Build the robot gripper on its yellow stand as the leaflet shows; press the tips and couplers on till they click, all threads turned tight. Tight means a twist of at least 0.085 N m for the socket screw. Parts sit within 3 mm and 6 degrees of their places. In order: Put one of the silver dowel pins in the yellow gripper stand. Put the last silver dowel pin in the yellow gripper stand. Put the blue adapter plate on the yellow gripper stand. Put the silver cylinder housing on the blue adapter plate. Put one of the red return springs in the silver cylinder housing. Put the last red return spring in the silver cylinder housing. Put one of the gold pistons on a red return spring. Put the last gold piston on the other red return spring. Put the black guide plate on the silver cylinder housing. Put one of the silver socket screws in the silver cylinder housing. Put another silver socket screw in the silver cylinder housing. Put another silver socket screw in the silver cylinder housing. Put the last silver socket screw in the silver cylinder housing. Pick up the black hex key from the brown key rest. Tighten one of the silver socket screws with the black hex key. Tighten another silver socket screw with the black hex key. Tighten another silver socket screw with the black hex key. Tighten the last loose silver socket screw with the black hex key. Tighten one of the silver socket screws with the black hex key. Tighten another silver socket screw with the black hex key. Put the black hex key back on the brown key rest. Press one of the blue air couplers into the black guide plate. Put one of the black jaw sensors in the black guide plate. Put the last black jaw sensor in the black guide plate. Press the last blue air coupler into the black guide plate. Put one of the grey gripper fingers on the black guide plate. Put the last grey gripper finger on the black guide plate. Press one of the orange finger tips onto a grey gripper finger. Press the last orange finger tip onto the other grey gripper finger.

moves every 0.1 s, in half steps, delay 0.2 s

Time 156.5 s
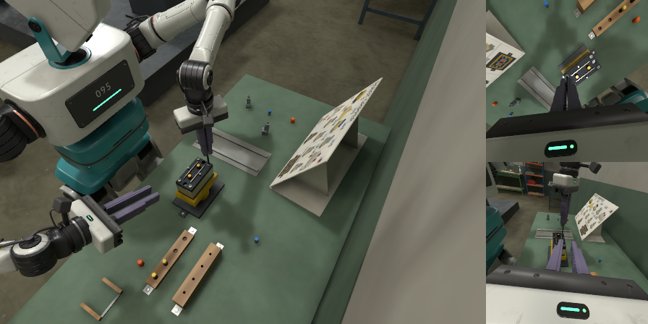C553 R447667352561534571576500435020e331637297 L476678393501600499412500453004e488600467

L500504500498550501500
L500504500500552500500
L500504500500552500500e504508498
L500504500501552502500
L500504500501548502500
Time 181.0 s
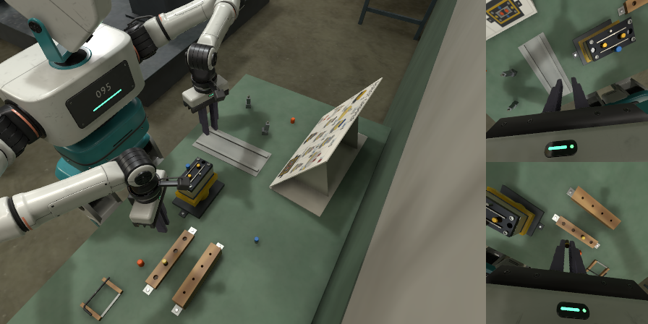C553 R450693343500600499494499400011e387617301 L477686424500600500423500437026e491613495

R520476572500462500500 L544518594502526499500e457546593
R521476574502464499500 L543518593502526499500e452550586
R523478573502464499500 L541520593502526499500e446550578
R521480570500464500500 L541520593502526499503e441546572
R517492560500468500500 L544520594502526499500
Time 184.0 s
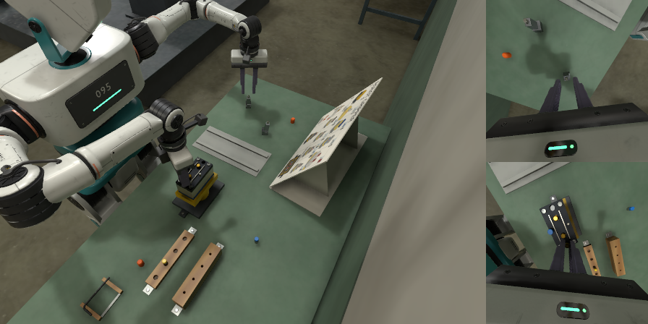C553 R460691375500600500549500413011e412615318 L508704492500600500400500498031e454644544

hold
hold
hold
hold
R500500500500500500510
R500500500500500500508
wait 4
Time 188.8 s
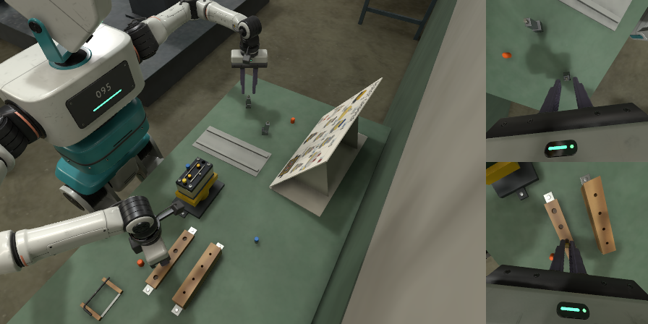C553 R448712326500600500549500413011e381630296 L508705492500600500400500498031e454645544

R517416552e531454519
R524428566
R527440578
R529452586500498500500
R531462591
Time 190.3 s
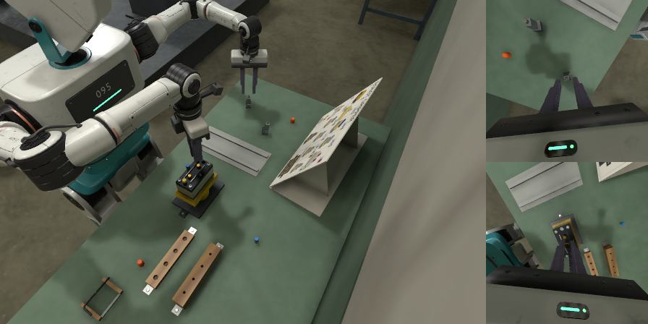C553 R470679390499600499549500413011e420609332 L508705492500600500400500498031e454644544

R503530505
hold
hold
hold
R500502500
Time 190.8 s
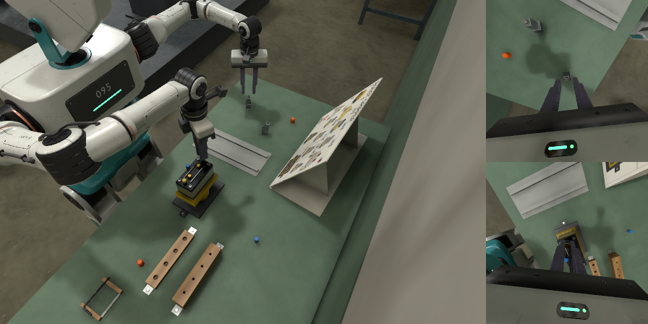C553 R472686395500600500549500413011e425613337 L508705492500600500400500498031e454644544

R500506500
R500510500
R499510498
R499510498
R502510499
R502512499
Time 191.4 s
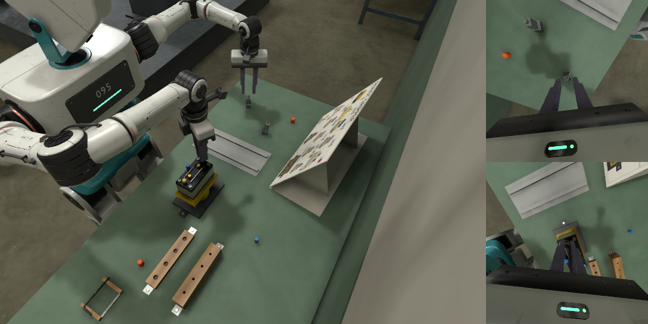C553 R472688395500600500549500413011e425614337 L508705492500600500400500498031e453644544

R500512500
R500510500
R500510500
R500508500
hold
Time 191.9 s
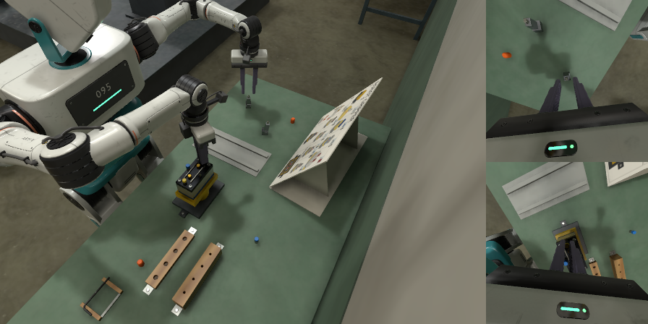C553 R472691395500600500549500413011e425615337 L508705492500600500400500498031e453644544

R500502500
hold
hold
R500502500500500500510
R500502500500500500508
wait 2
R500488500
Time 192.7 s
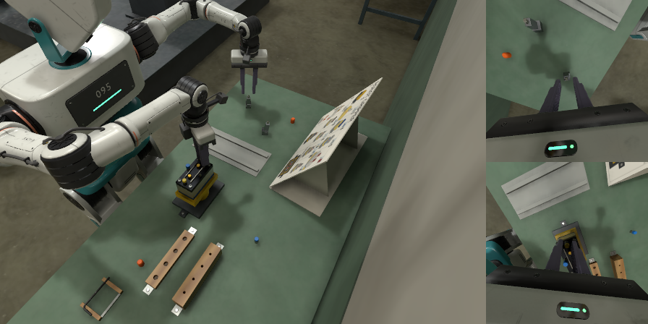C553 R472691395500600500549500413020e425615337 L508705492500600500400500498031e454644544

R500464500
R514458483503502497500
R540470453503508492500
R557496432503510488503e483502468
R562524425504510485500e482514462
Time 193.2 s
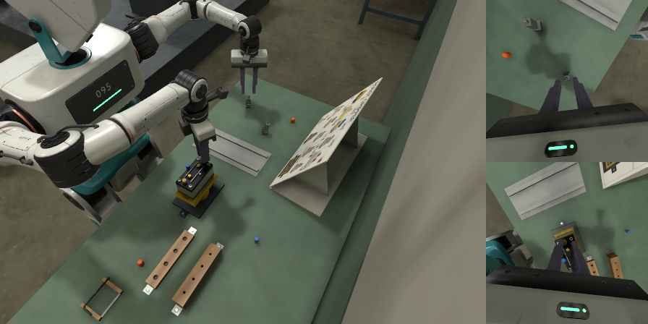C553 R474685393502600501548500412019e424613336 L508705492500600500400500498031e454644544

R563540422504512485505
R563544422504512485500
R561546423505512487500
R562546425507510486500
R564546424506510484503
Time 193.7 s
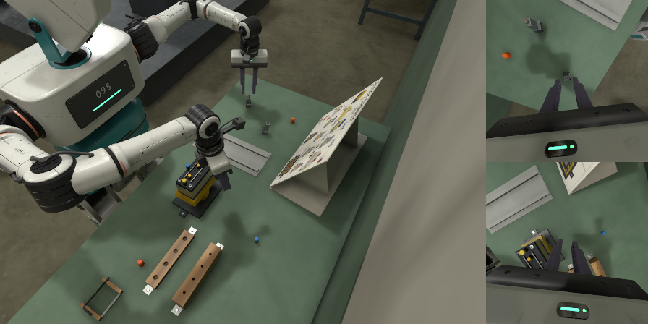C553 R491693372515599504538498408024e420618326 L508705492500600500400500498031e453644544

R564544424504512485500
R562544425504512485500
R561548428506510484500
R549550440505508487500
R532548463503506492500
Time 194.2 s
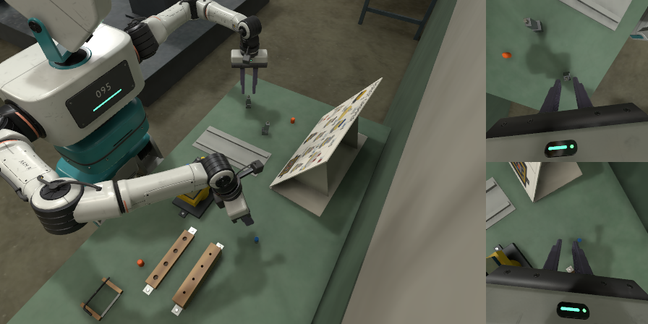C553 R508705351528596507528499404027e419630321 L508705492500600500400500498031e453644544

R517534484
R506516495
hold
hold
hold
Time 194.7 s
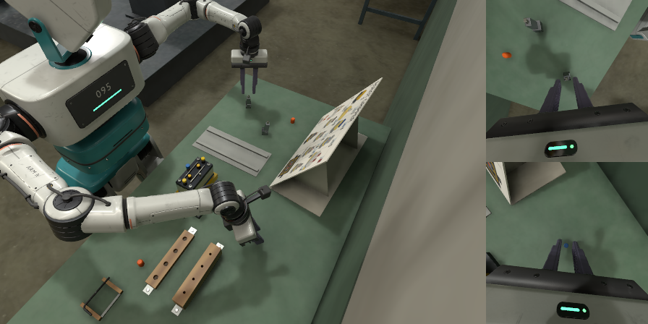C553 R514714344533594508525500403027e420638322 L508705492500600500400500498031e453644544

R500512500
R500526500502500499500
R498534501
R498530501
R500518500
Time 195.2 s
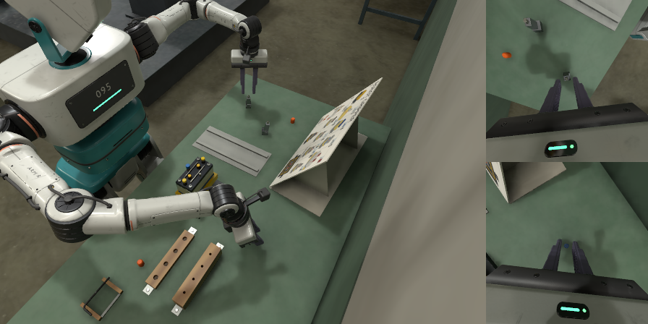C553 R514718344533594509525500403027e420640322 L508705492500600500400500498031e453644544

hold
hold
R500500500500500500479
hold
hold
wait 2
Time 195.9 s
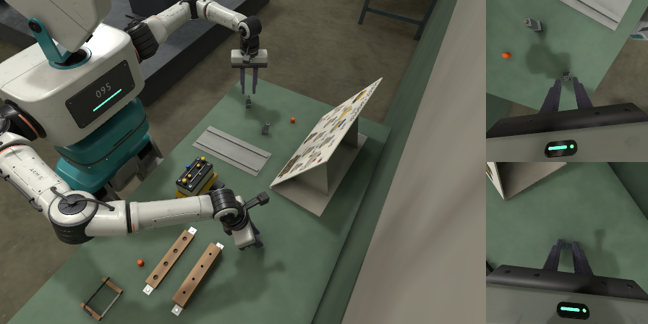C553 R514721344533594509525500403027e420642322 L508705492500600500400500498031e454644544

hold
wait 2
R499478503
R495456504
R484436514
R472424526
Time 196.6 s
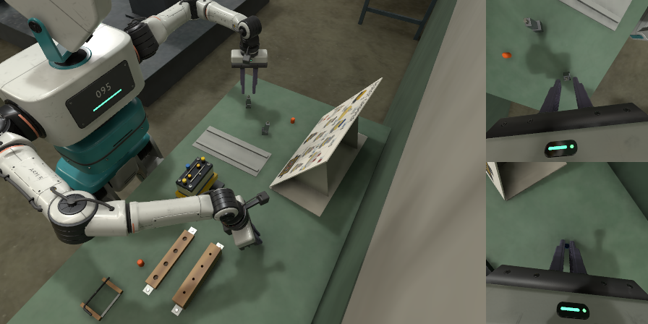C553 R514720344533594509525500403012e420641322 L508705492500600500400500498031e453644544

R457426540e477440480
R446438549
R437450555
R435456559
R434460561
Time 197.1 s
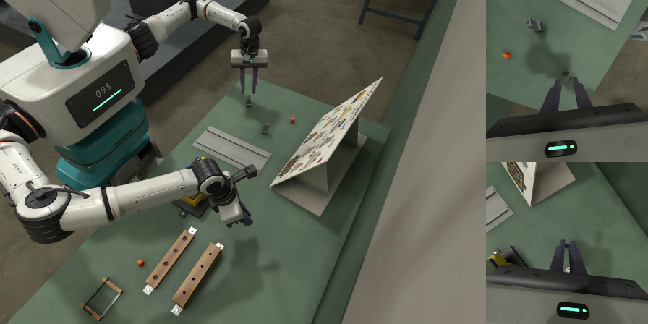C553 R505702352534594508525500403012e414628316 L508705492500600500400500498031e454644544

R434462561
R434462561
R434462561
R434462561
R435468561
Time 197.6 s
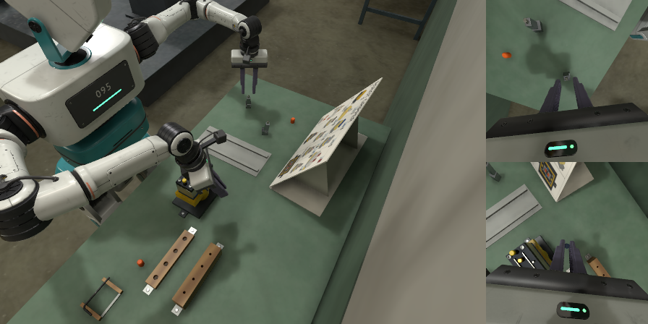C553 R487690369534594509525500403012e408618313 L508705492500600500400500498031e454644544

R449484548e499474512
R467500533e501480511
R483504516e503494505
hold
hold
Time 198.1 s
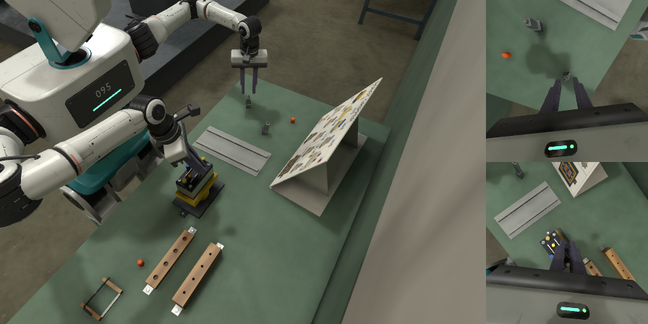C553 R472684382533594509525500403012e407610316 L508705492500600500400500498031e454644544

hold
hold
R500504500
R499508498
R499512498
R500510500
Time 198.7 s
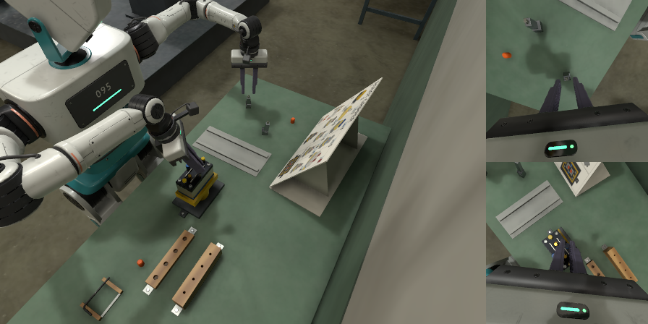C553 R472684383533594509525500403012e407610316 L508705492500600500400500498031e453644544

R500510500
R500510500
R500510500
R500512500
R500512500
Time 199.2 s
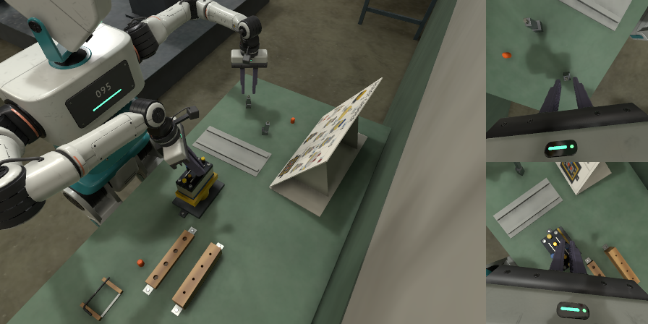C553 R471687383533594509525500403012e407612315 L508705492500600500400500498031e453644544

R500510500
hold
hold
R500508500
R500514500
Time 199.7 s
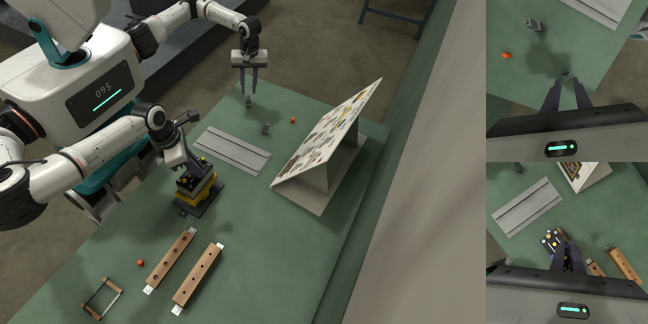C553 R471690383533594509525500403012e408613315 L508705492500600500400500498031e453644544

R500520500
R500524500
R500522500499500503500
R500520500
R500510500
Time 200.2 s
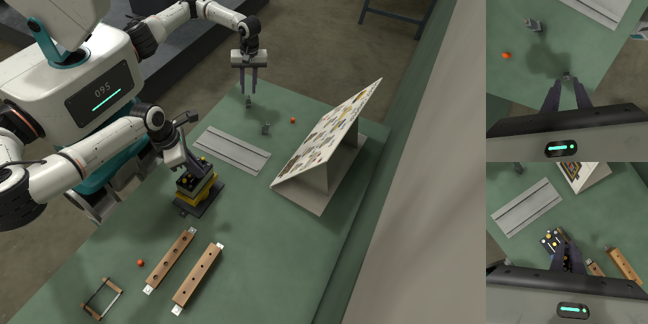C553 R471690383534593509525500403013e408613315 L508704492500600500400500498031e453644544

R500502500
R500498500
R500494500
hold
hold
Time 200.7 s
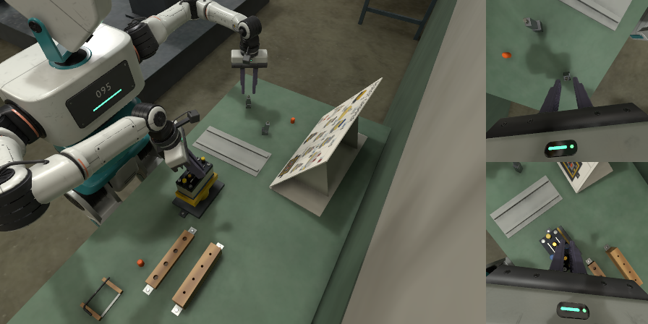C553 R471691383533594508525500403012e408613315 L508705492500600500400500498031e453644544

L499514498
L501530497
L501538497
L500536500
L498536501
L500532500
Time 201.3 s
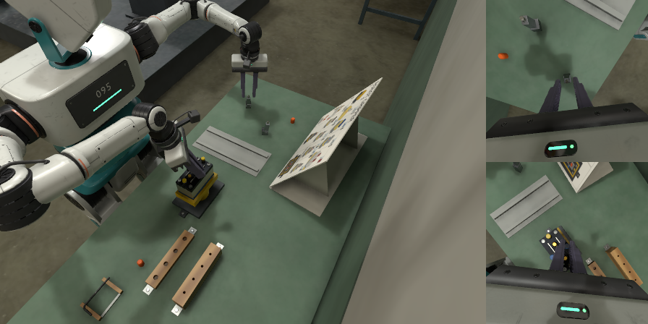C553 R471691383533594508525500403012e408613315 L508710492500600500400500498031e454644544

L500520500
hold
hold
R500494500500500500510 L500500500500500500477
R500494500500500500508
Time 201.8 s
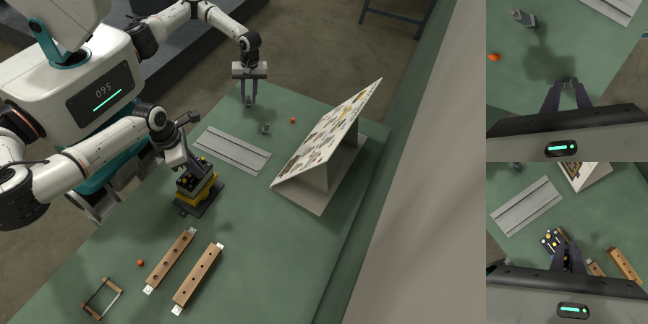C553 R471691383533594508525500403012e408613315 L508716492500600500400500498031e454644544

hold
hold
hold
R497504499500500500500
hold
hold
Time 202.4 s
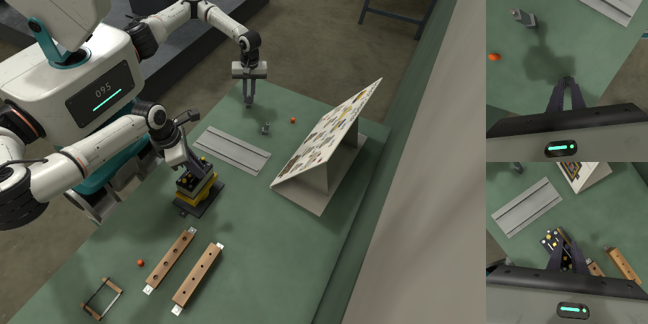C553 R472689383533594508525500403020e408613316 L508716492500600500400500498015e454643543

hold
R497478499 L497478493
R495456494498498501503 L492458482500502500500
R477454469495492504500 L481450454500508500500
R454468440493486510504 L473450427500512500500
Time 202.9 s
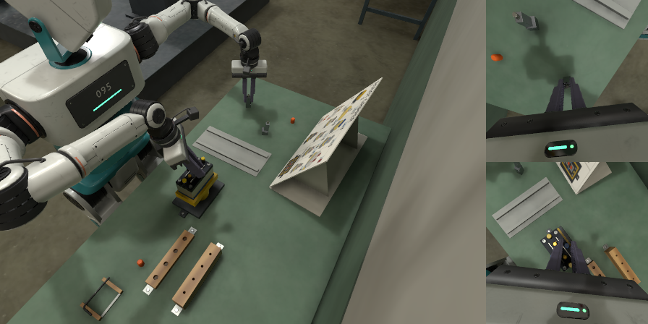C553 R471686382533594508525500403020e407612315 L508713491500600500400500498015e454643543

R444494422492482512500 L466454412500514500500
R439518416491478513500e436510457 L464458409500514500500
R437530417490478516500e437516459 L464462409498514501500
R437528417491478515504e436524461 L464462409499514503500
R437530417491478515500 L464462407499514503500e562454443
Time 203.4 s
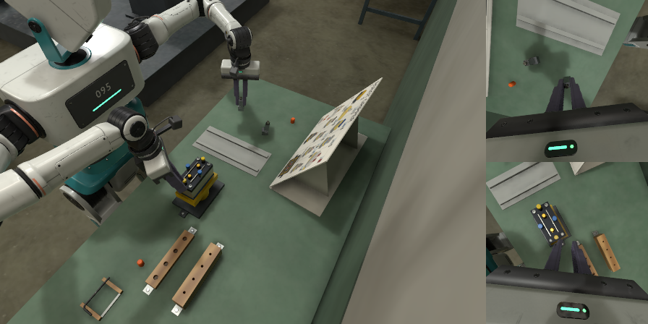C553 R458684364524597506540496409024e394611306 L500701470501600501400501510015e464639538

R437530417491478515500 L464462407498514501500e558450436
R438532418491478515500 L464462409497514499500e553450429
R441538419493480514504 L463462409498514501500e550450422
R444548422495482513500 L464462409498514501500e545452415
R448560429494482511500 L466462408498514501500e538452410
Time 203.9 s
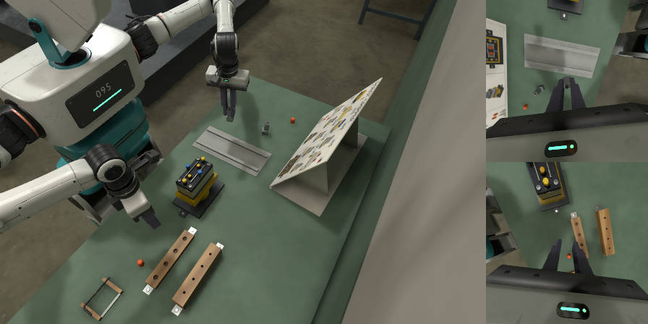C553 R441692342510600503559497419032e376618297 L490690445501600500403500523015e481626521

R459574444495484509500 L464462409498514501500e530452407
R469584461497490508500 L464462409498514501500
R484574479497494503500 L464462409498514501500
R494556492498498501500 L464462409500514500500
R499530498 L464464409500514500500
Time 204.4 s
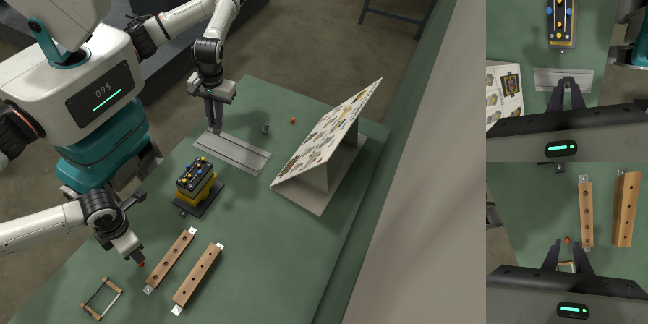C553 R430711327500600501570500428032e364628293 L480680420500600500406500535015e490613496

L464468409498516501500e494470406
L464484409498516501500e489476410
L464502413497514499500
R500500500 L477526440497508499500
L490540474
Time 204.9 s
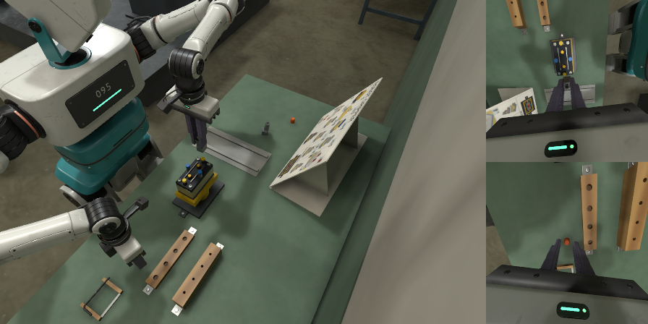C553 R429717326500600500570500428032e364631293 L470673395500600501412499548015e490604469

L499530494
hold
hold
hold
L501502502500502500500
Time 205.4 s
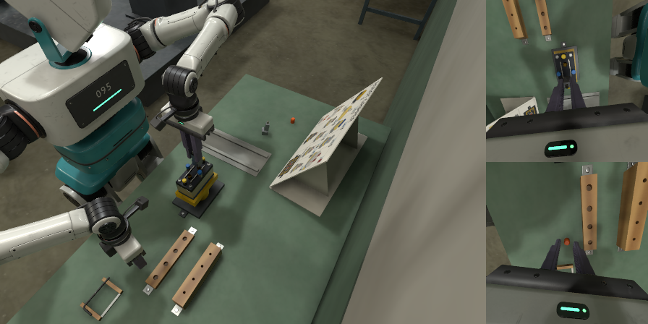C553 R429717326500600500570500428032e364631293 L468679389500600500414500550015e490607460

L500506500
L499510498
L500512500
L500512500
L502510499
L500510500
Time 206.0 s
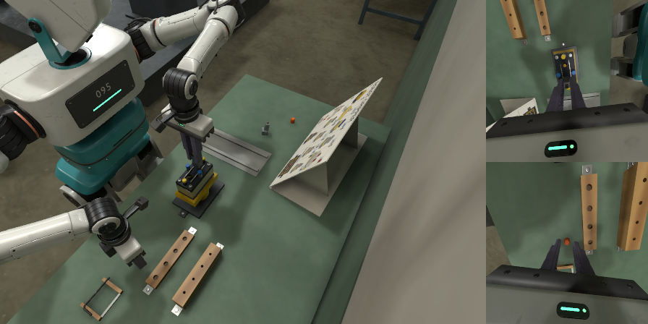C553 R429717326500600500570500428032e364631293 L468681389500600500414500551015e491607460

L500512500
L500512500
L500510500
L500508500
hold
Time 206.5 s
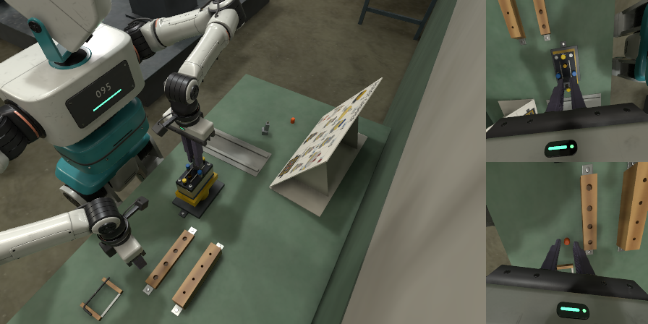C553 R429717326500600500570500428032e364631293 L468684388500600500414500551015e491609460

hold
L500502500500500500510
L500502500500500500508
hold
hold
L500496500
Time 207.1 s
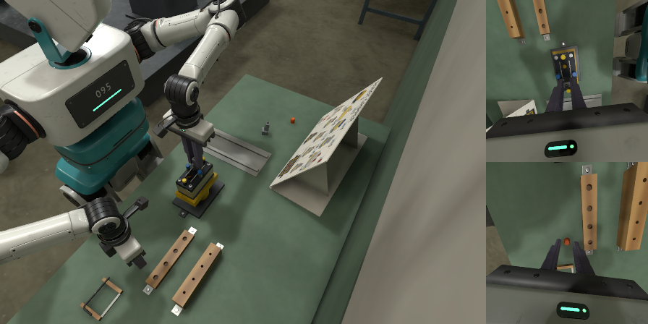C553 R429717326500600500570500428032e364631293 L468685388500600500414500551025e491609459

L500478500
L502458504
L515446517500508500500
L531446534500516500500
L548474555500524500500
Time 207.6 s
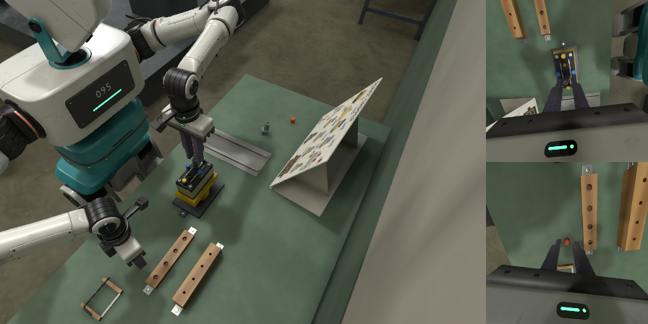C553 R429717326500600500570500428032e364631293 L468679389500600500414500552023e491608460

L559504570502532499503e511518576
L565520574503534501500e511526581
L565522574503534501504e508534580
L564522576502534499500e502534581
L566522575500534500500e495532579
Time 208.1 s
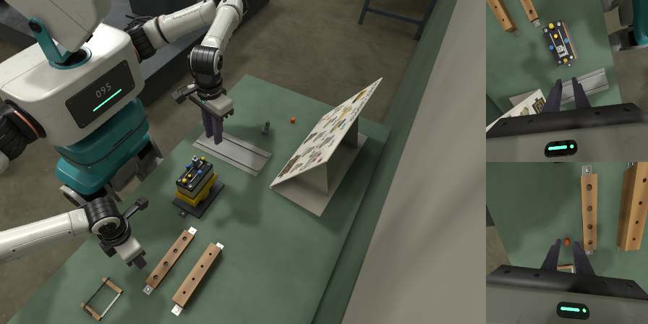C553 R429717326500600500570500428032e364631293 L483676406500600500431500572027e493610478

L565522574500534500500
L563522574502534499500
L564522576502534499500
L566522575502534499503
L565522574502534499500
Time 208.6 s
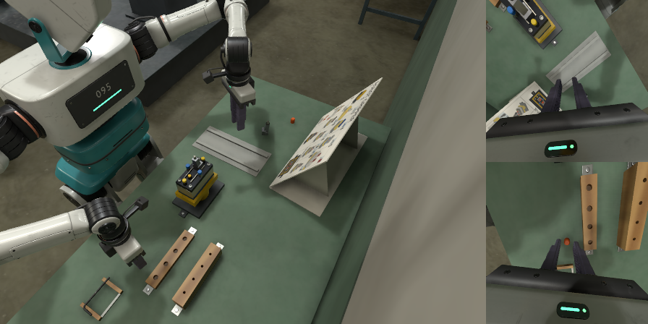C553 R429717326500600500570500428032e364631293 L500682426500600499458500591027e492620499

L565522574501534497504e480520547
L562528573501534497500e478516543
L560536569500532500500
L553552562502528499500
L543564551502524499500
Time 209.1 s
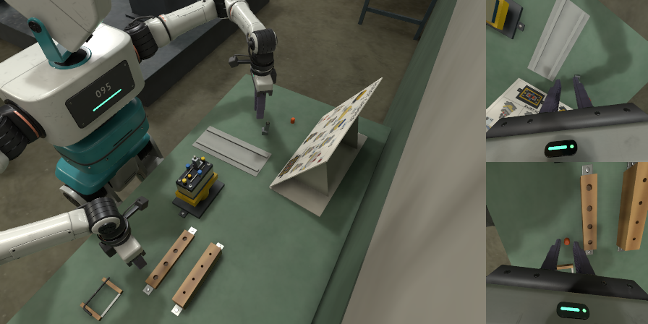C553 R429717326500600500570500428032e364631293 L518689447500600500488500599031e486627514

L525562530501514497500
L510550511499506498500
L501530502
hold
hold
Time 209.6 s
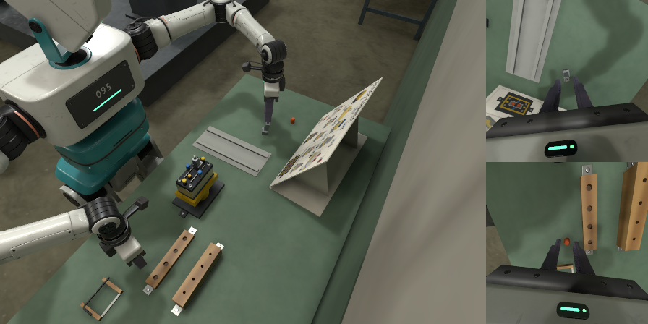C553 R429717326500600500570500428032e364631293 L526704456500600500503500600031e484633518

hold
hold
L501514497500502500500
L502530495500504500500
L501538497
L500536500
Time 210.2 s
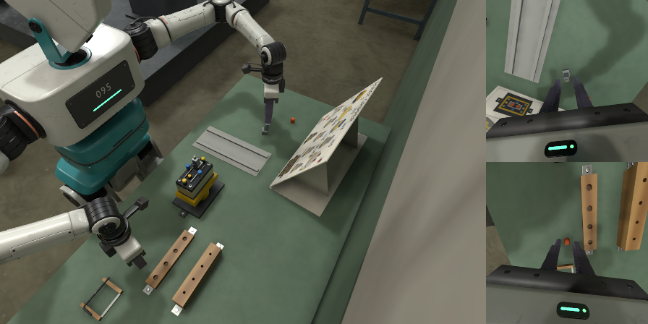C553 R429717326500600500570500428032e364631293 L526706456500600500504500600031e484633518

L502534499
L500532500
L500520500
hold
hold
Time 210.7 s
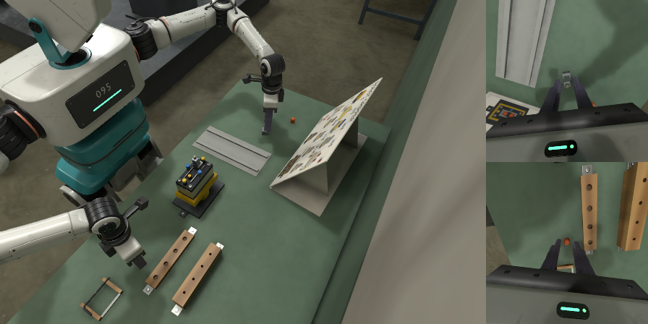C553 R429717326500600500570500428032e364631293 L526715455500600500505500600031e485636517

L500500500500500500477
hold
hold
hold
hold
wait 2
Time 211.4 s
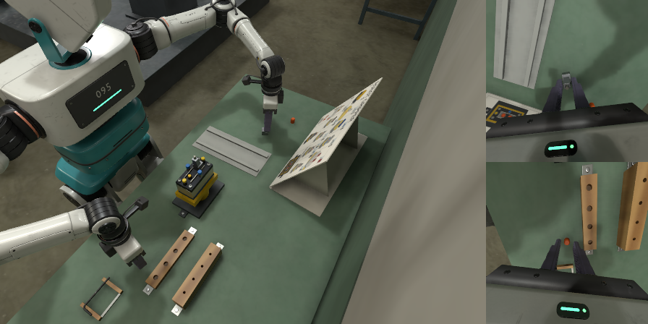C553 R429717326500600500570500428032e364631293 L526716455500600500505500600016e485636517

hold
L499476498
L499450498e498482501
L495424494502498499500e499474498
L487408486500494500500e500472496
L480402476501490502500
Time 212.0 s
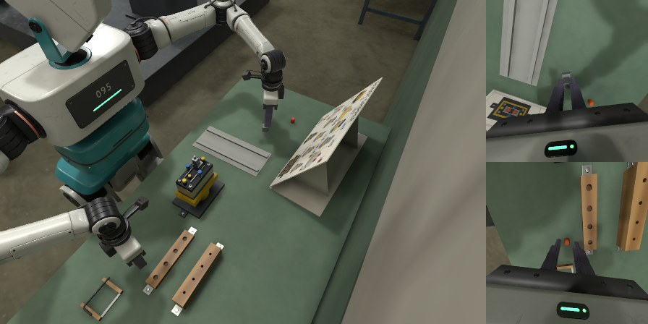C553 R429717326500600500570500428032e364631293 L526709455500600500505500600015e485634518

L474404468501486502500
L465412459501482502500
L457420449500480500500
L449430442500476500500
L444438436500472500500
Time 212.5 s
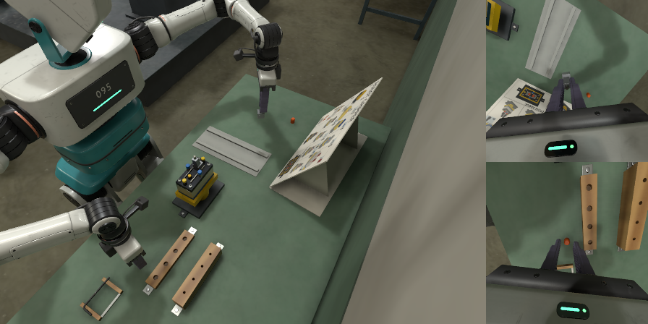C553 R429717326500600500570500428032e364631293 L518684446500600500492500600015e486627514

L441448430501470502500e515460451
L440456427499470503500e512456446
L436464424498468501500
L433470423498466501500
L433474423498466501500
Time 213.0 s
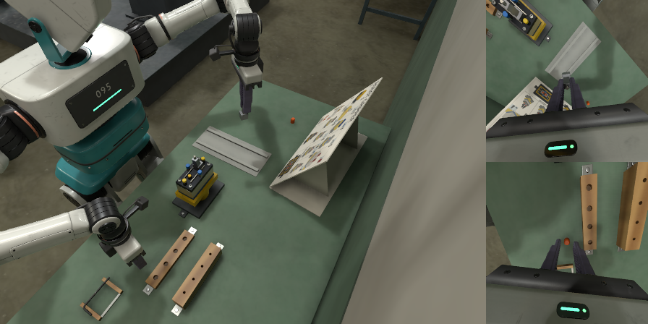C553 R429717326500600500570500428032e364631293 L503669428500600501466499594015e490616502

L435474422498466501500
L434474420498466501500e496458425
L434476420498466501500e488456422
L433482421500466500500e485462421
L433492421498468501500e483470420
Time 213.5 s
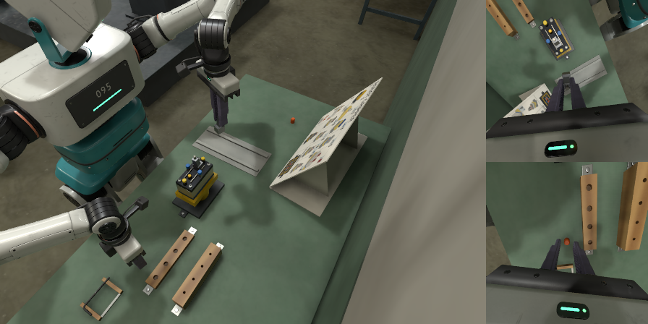C553 R429717326500600500570500428032e364631293 L485661406500600500437500578015e491606483

L435508422498468501500
L440528427498468501500
L452556443498474501500
L466578460498482501500
L482576480
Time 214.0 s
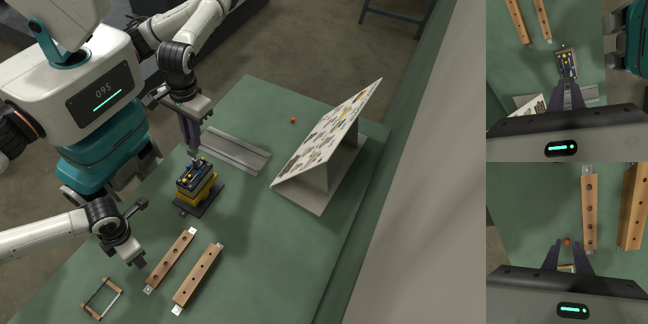C553 R429717326500600500570500428032e364631293 L467664386500600501417500556015e486599460

L495558494
L500530500e504506498
hold
L501500502
hold
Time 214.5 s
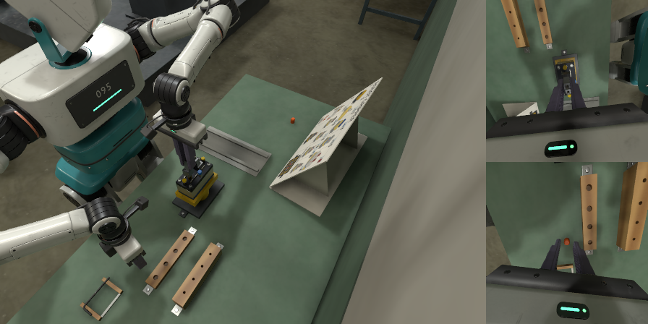C553 R429717326500600500570500428032e364631293 L464679382500600500414500551015e487603453

L500500500
L499504498
L501508497498500501500
L502510499
L501508502
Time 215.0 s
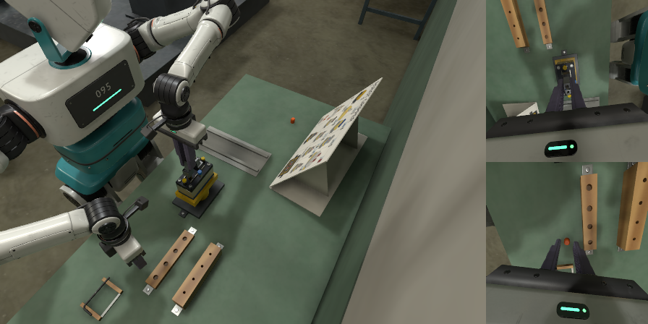C553 R429717326500600500570500428032e364631293 L464679382500600500414500551015e487603453

L500508500
L500510500
L500510500
L500510500
L500510500
